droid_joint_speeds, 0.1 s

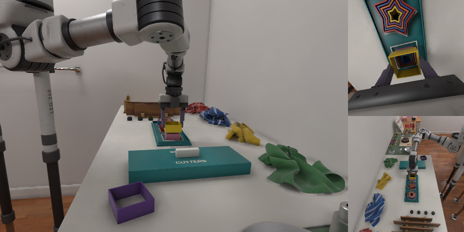R joints 8 102 -102 114 -83 75 -10, 545 334 70, 0 0 -100, 92 40 0, 63. Torso joints 637. Base. Camera 727 -426 272, -22 95 -21, 97 23 4

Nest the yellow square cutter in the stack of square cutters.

[-0.01, -0.04, -0.05, -0.01, -0.06, -0.03, 0.01, 0.45, 0.000, 0.000, 0.000, 0.00]
